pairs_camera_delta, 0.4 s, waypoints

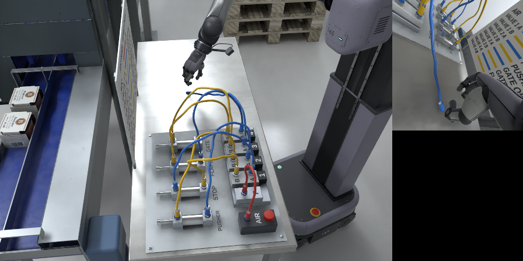R -10 -172 1287, -7 65 76, -64 55 -53, 14, tips 14 21 91, 14 58 92, 5 37 63, -8 34 55. Base. Camera 893, -1 -69 -73

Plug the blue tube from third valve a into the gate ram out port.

position x=-14 y=+12 z=+31 rotation rx=-1.4 ry=+4.2 rz=+0.1 grip=+1 thumb thumb_x=+0 thumb_y=+0 thumb_z=+0 index index_x=+0 index_y=+0 index_z=+0 middle middle_x=-1 middle_y=+0 middle_z=-1 ring ring_x=+0 ring_y=+0 ring_z=+0 | base forward=+0 left=+0 turn_left=+0.0
